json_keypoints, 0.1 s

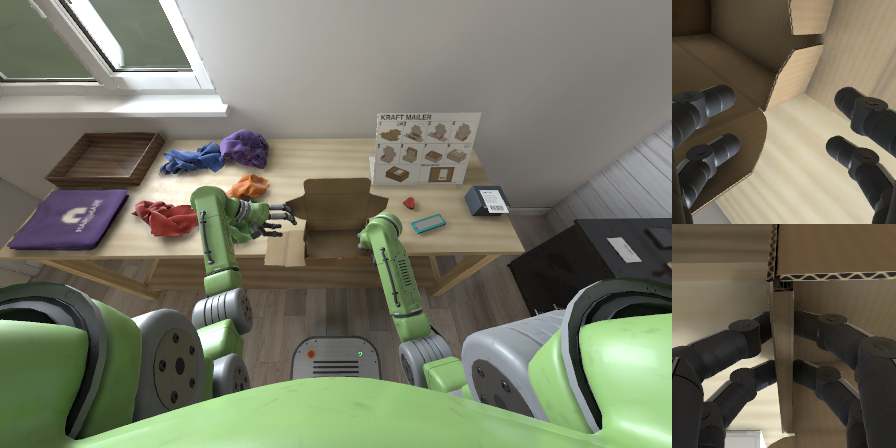R 481 -128 855, 34 0 -94, -1 100 -1, 2, tips 18 -9 145, 18 10 145, -18 10 145, -18 -9 145. L 517 174 928, 16 -65 -74, -19 72 -67, 62, tips 19 39 147, 18 -39 147, -18 -39 147, -18 38 147. Base. Head 0 58. Camera 100 0 1596, 53 0 -85, -1 -100 0
{"right": {"points": [439.8, -127.5, 968.1, 481.1, -138.7, 855.4, 480.7, -116.3, 855.3], "thumb": [18.3, -8.9, 145.5], "index": [18.4, 9.6, 145.5], "middle": [-18.4, 9.7, 145.1], "ring": [-18.4, -8.9, 145.1]}, "left": {"points": [498.0, 251.6, 1017.8, 509.3, 203.5, 900.9, 525.1, 144.2, 955.8], "thumb": [18.8, 39.4, 146.7], "index": [18.4, -39.0, 146.9], "middle": [-18.4, -38.9, 146.8], "ring": [-18.4, 38.4, 146.8]}, "base": [0.0, 0.0, 0.000], "head": [-0.008, 1.012]}

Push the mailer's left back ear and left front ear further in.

{"right": {"points": [439.0, -127.7, 963.5, 480.1, -137.5, 850.8, 479.8, -117.5, 850.7], "thumb": [18.4, 21.7, 126.0], "index": [18.4, -32.5, 114.5], "middle": [-18.4, -31.7, 113.6], "ring": [-18.4, 31.7, 115.3]}, "left": {"points": [520.4, 246.6, 1017.3, 532.2, 198.6, 900.4, 547.5, 139.0, 955.7], "thumb": [18.8, 39.8, 146.6], "index": [18.4, -39.6, 147.0], "middle": [-18.4, -39.0, 146.9], "ring": [-18.4, 38.8, 146.9]}, "base": [-0.1, 0.0, 0.000]}
